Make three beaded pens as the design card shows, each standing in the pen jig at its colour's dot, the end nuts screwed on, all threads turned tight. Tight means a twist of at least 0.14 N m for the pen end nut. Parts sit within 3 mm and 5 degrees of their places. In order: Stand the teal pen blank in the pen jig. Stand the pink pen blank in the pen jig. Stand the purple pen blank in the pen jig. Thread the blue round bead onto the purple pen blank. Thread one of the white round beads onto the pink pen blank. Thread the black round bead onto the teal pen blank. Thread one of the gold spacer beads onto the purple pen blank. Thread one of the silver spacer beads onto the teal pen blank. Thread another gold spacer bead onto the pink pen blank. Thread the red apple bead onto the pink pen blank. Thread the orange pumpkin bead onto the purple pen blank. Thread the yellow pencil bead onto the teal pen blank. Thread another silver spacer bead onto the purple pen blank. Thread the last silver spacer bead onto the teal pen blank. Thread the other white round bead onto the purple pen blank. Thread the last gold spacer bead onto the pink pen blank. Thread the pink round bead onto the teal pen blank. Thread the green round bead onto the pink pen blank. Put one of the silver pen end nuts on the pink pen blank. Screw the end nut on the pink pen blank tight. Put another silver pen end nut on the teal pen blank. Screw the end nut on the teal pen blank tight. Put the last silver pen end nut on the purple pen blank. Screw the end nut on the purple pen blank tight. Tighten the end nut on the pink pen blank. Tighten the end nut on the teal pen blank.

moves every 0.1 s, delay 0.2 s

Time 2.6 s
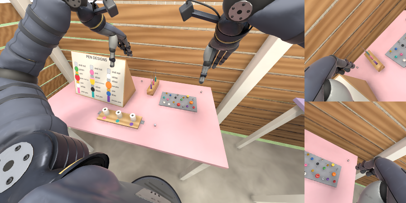C546 R551547337500600500546500589096t515488623i521606624m504606625r487607622l472604602e605518270 L471546362500600500454500411096t515512623i521394624m504394625r487393622l472396602e397544321 E528547

hold
R500497500 L500497500
R500491500e500491500 L500491500e500491500
R500483500e500483500 L500483500e499482499
R500477499e500478500 L500477499e501478501
R500474499e499477499 L500474499e502478502
R500476500e499478499 L501477500e502479502
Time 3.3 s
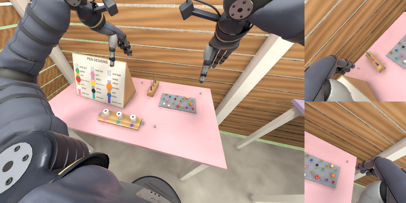C546 R551546337500600500546500589096t515488623i521606624m504606625r487607622l472604602e605518270 L471545362500600500454500411096t515512623i521394624m504394625r487393622l472396602e397545321 E528547

R500481500e500481500 L500480500e500481500
R500482500e501481500 L500481500e500481500
R500480500e501480500 L500480500e500480500
R500479499e500479500 L500479499e500479500
R500483499e501481500 L500483499e498480498
